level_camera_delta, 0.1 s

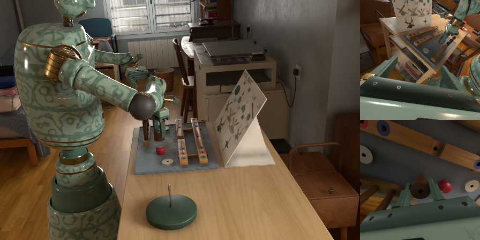R -126 645 1446, 1 100 0, 56 0 -83, 43. L -209 540 1829, 51 47 -72, -78 -11 -62, 110. Base. Camera 1486, -2 38 93, 100 6 0

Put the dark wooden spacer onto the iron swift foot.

R512477461500511500490 L500500500 B500500500
